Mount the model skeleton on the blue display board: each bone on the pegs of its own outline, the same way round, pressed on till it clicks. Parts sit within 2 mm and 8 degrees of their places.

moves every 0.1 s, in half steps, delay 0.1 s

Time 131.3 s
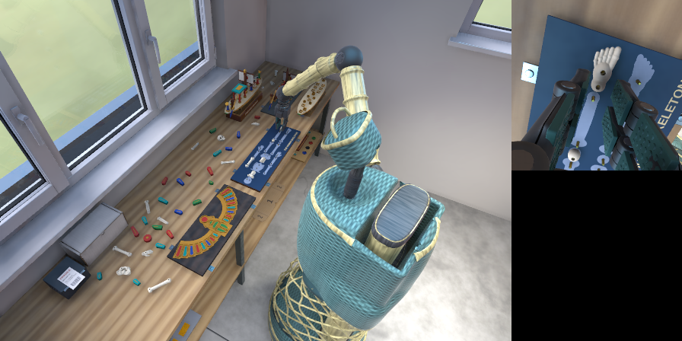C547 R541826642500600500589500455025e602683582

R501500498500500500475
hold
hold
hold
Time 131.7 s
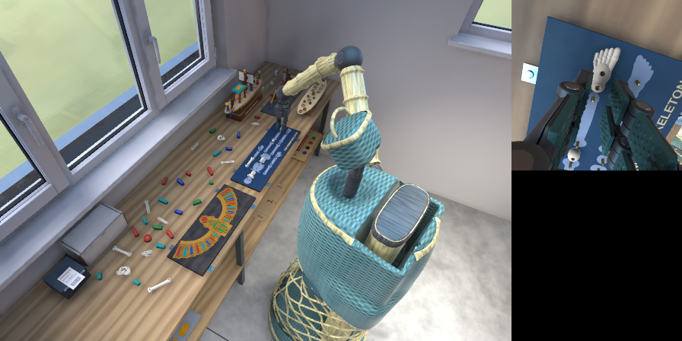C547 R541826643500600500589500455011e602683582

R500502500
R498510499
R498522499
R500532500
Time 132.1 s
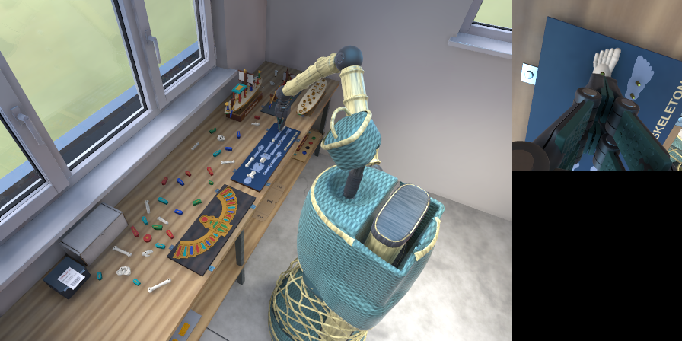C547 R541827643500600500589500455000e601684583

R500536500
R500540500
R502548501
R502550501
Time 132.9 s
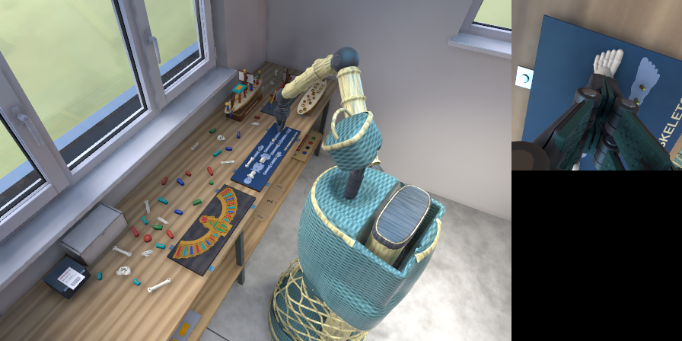C547 R541830643501600502589500455000e598685583

R497468501497486503500
R492456504502474501540
R487464502501468498540
R483476507500464500540
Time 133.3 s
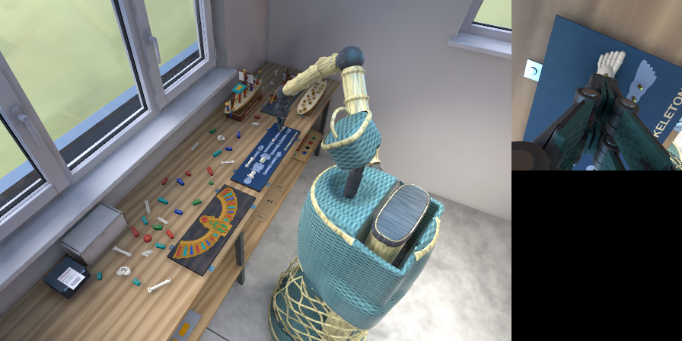C547 R541825643500600500593500464003e603684583

R483484513500462500536
R481482512500460500500e518516515
R475484510500462500500e517520517
R475490510500462500500
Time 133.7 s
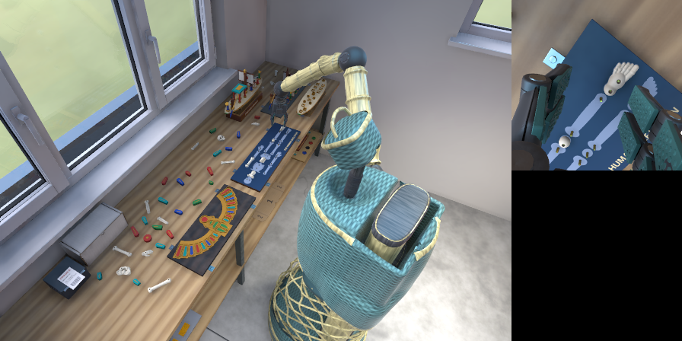C547 R537820645500600500600500491060e607686585

R474496512500462500500
R474498514502462501500
R474498514502462501500
R472498513500462500500
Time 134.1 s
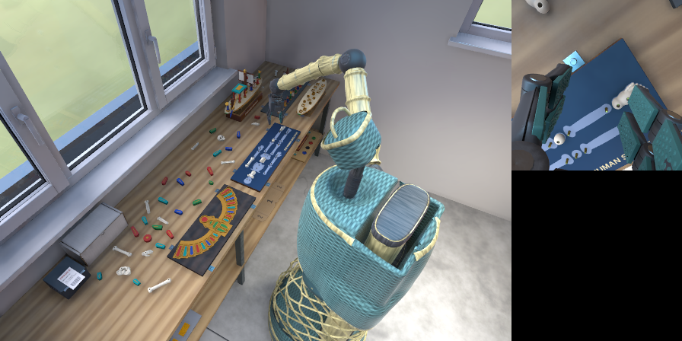C547 R531819648500600500598500520060e608690588

R472500513500462500500
R474500514500462500500e500528519
R472498513500462500500e500528517
R474500514502462501500
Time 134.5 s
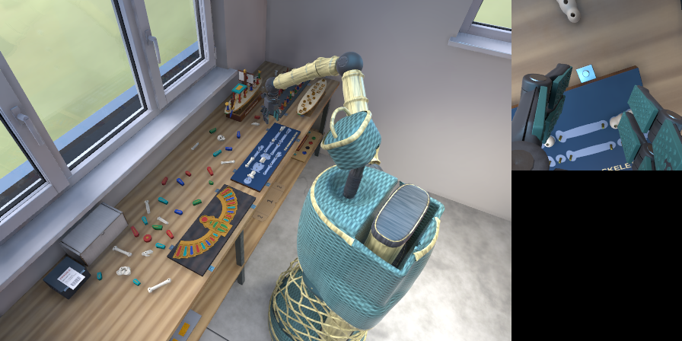C547 R525819652500600500588500548060e607696591

R472500513502462501500
R472498513500462500500
R471498515499462502500
R474502514499462502500
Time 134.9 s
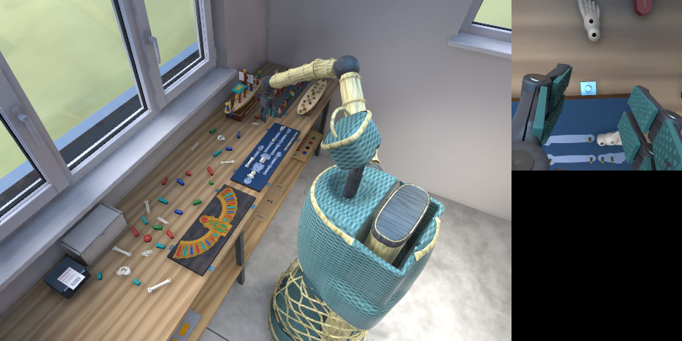C547 R519819655500600500571500571060e604701594

R474502512502462501500
R474504512502462501500
R474506512502462501500e489530513
R476512513500464500500
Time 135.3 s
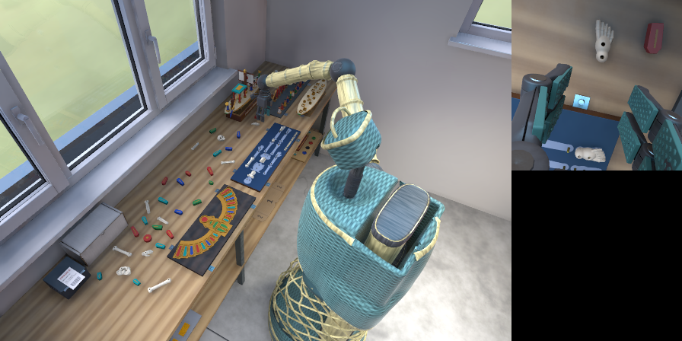C547 R514819658500600500547500588060e601706597

R480514510500472500500
R483512507500480500500
R490504503502490501500
hold
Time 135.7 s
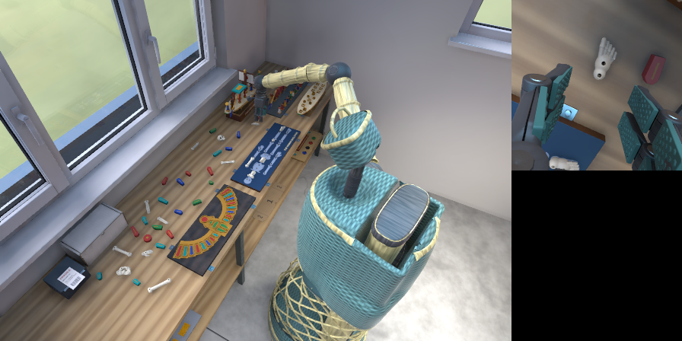C547 R509822661500600499527501596060e598712599

hold
R500500500500500500500
hold
hold
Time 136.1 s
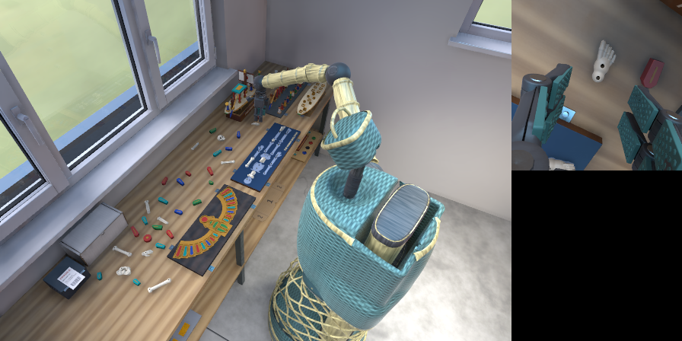C547 R509822661500600500525500597060e598712599

R501508498500502500500
R501520496500506500476
R501532496500508500500
R501536498500506500473
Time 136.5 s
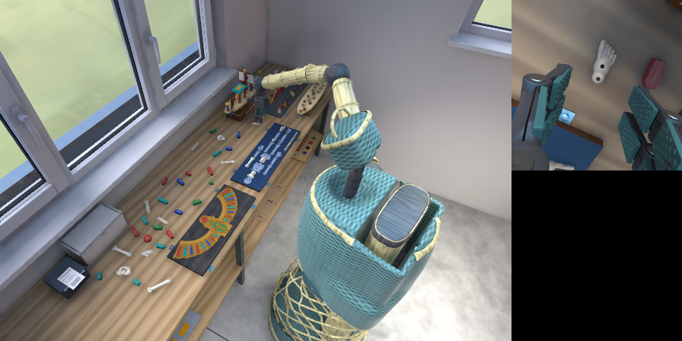C547 R509825661500600500527500596057e597713599

R499538497500504500500
R499536497
R500530500
R500522500e500516506
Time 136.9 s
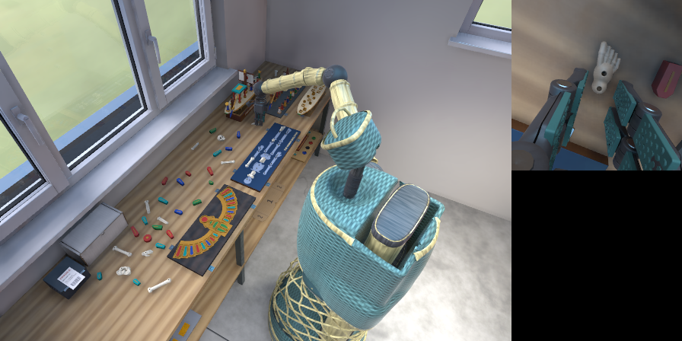C547 R509833661500600499530500595030e595716600

R501514498
R501508498
hold
hold
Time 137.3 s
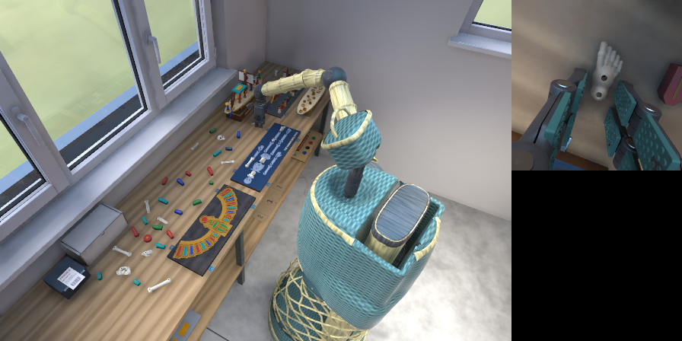C547 R509836661500600500530500595030e595719601

R498504499500500500487
hold
hold
hold
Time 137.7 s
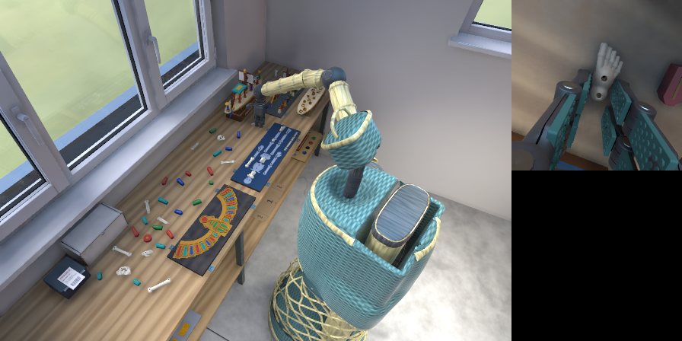C547 R509836661500600500530500595020e594719601

R501500498
R501490498499500502496
R501474498
R500450500
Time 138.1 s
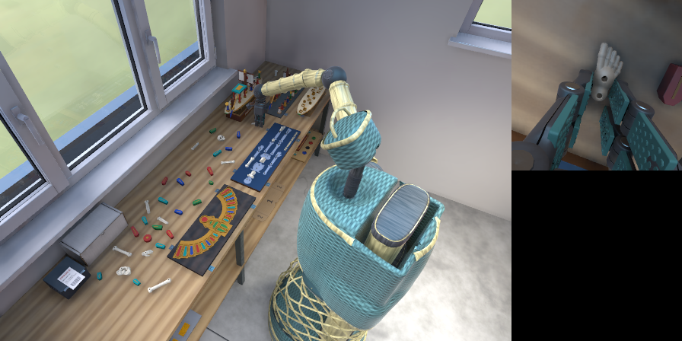C547 R509835661500600500530500595020e595718601

R499442497
R499462497
R500486500501500498500
hold
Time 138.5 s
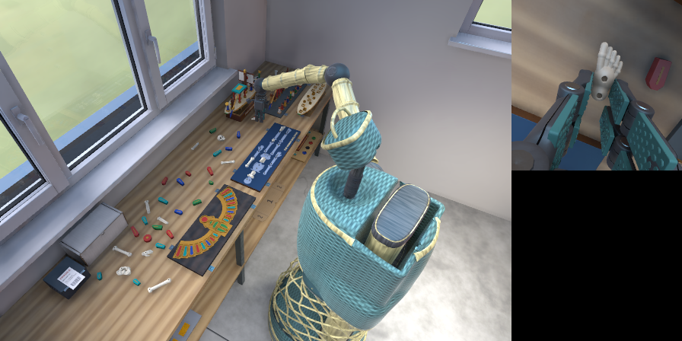C547 R509826660499600500530500595020e597713599

hold
R509488493500514500500
R517480487500526500500
R522474485500532500500e524472492
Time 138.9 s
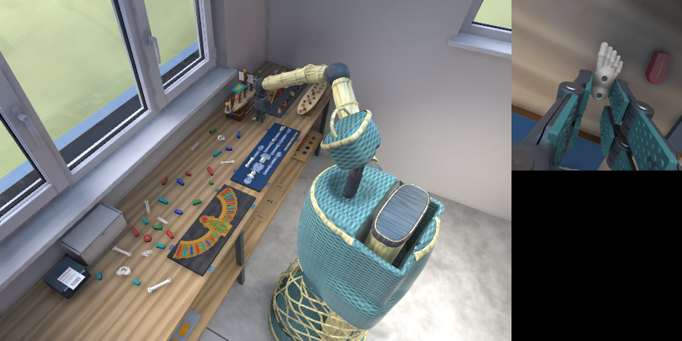C547 R510825660500600500537500593020e597712599

R525474483500536500500e525470490
R527478484500538500500e524468487
R528482482498536499500
R529486483498536499500
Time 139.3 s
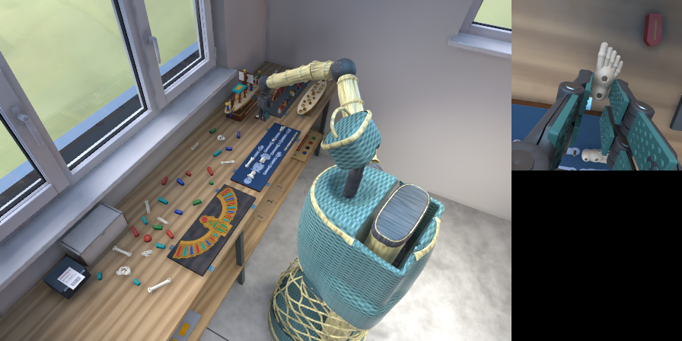C547 R516820657500600500560500580020e602705596

R531490484500536500500
R533496480500536500500
R533498480500536500500
R533498480499536497500e517476487
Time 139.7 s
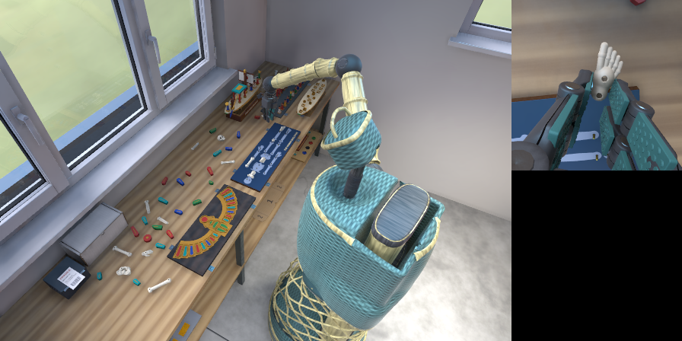C547 R523819653499600500580500560020e606699593

R533498480499536497500
R533500480500536500500
R533498480500536500500
R533498480500536500500
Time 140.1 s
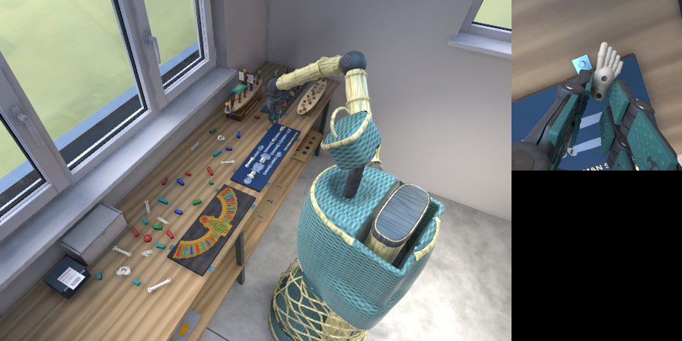C547 R530819649500600501593500536020e610693590

R533498480500536500500
R535500480498536499500
R535498480498536499500e510478484
R533498480498536499500e508476484
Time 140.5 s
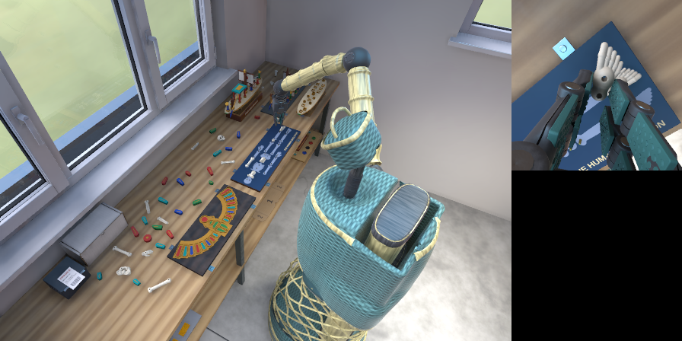C547 R538819644500600500600500510020e612687586

R533498480500536500500e505474480
R532500482501536498500e501476479
R533502480501536498500
R529506483500536500500
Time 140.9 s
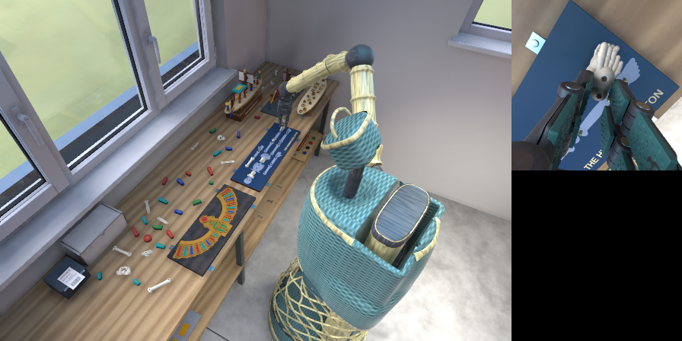C547 R545819640500600500598500482020e613681582

R524510485500536500500
R517518487498534499500
R509522493498528499500
R505520498500518500500
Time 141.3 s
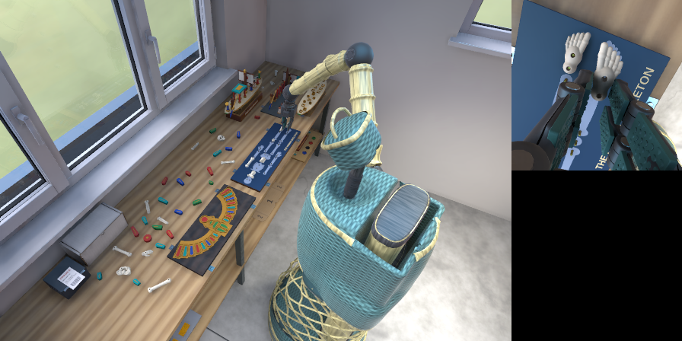C547 R550822637500600500590500457020e610678579

R503514499
R501508498
R501502498
hold
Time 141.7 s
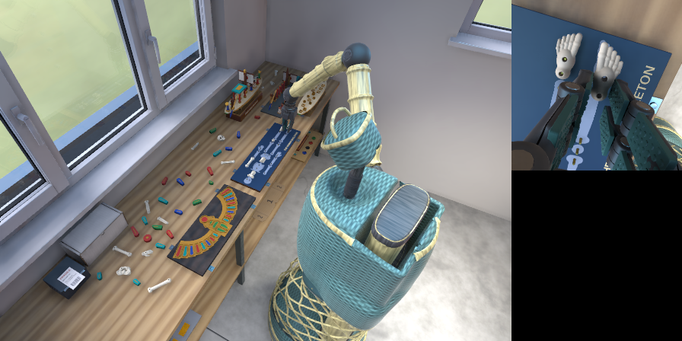C547 R550825637500600500588500452020e608679579

hold
R501510498500498500500e503508510
R499520497500496500500e500514513
R498522499e494514511
R498518499e493510508
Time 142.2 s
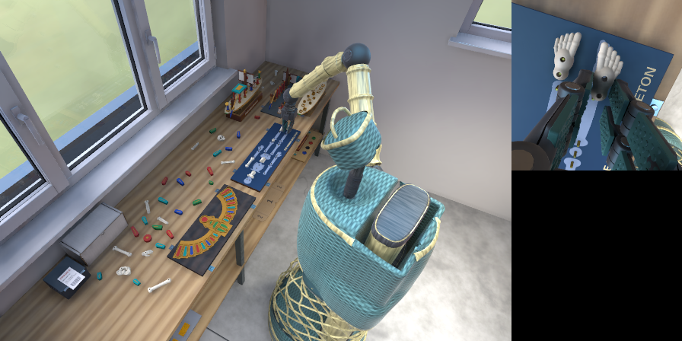C547 R550827637500600500589500454020e608680580

R498510499e495508507
R501508498
R501508498
R500508500
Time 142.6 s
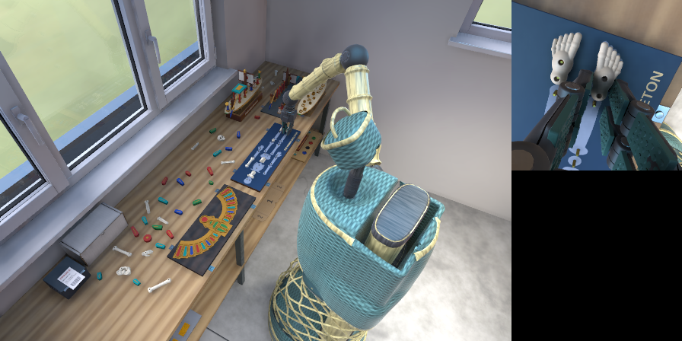C547 R550830637500600500589500454020e607682582

R500506500
R501504498
R499502497
hold
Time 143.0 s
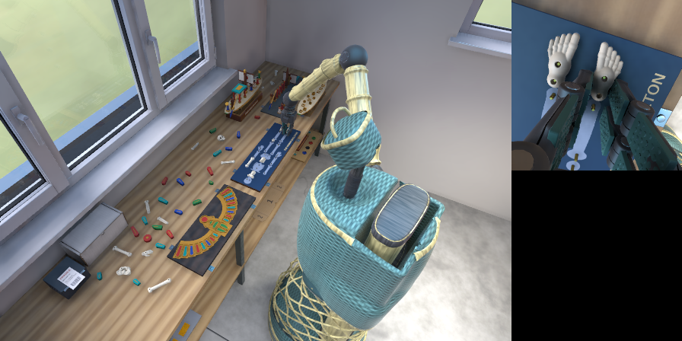C547 R550832637500600500589500454020e606682582

hold
R500500500500500500510
R500500500500500500505
hold
